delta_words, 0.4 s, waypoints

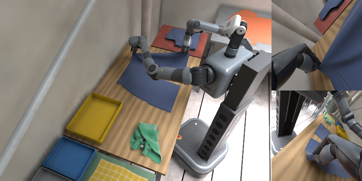R 411 1101 1381, 0 100 1, -38 1 -92, 0, tips 15 35 124, 24 50 125, 6 51 126, -13 47 121. L -14 1152 1454, -23 97 11, -32 3 -95, 0, tips 11 -41 123, 23 -47 124, 6 -53 126, -13 -48 121. Base. Camera 1234, 0 75 66, 100 0 0

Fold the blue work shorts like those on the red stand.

R left 12 up 38 near 31 tipnear 1t507540479i498476487m500486492r500500500 L left 8 up 23 near 17 tipaway 1t511461478i498522488m500515492r500499500 B500500500
